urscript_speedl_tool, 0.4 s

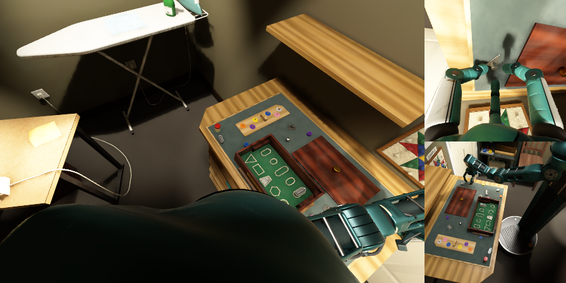R 597 650 93, 10 96 28, -18 -26 95, 32, tips 0 -24 152, 21 12 152, -21 12 153. Base. Camera 702, 0 86 52, 100 0 0

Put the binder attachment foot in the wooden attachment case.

speedl(in_tool([-0.002, 0.000, 0.013, 0.00, 0.00, 0.01]), a=5)
rq_move(217)
set_thumb([0.000, 0.012, 0.000])
set_index([-0.009, -0.005, 0.001])
set_middle([0.012, -0.007, -0.003])
set_base([0.000, 0.000, 0.000])
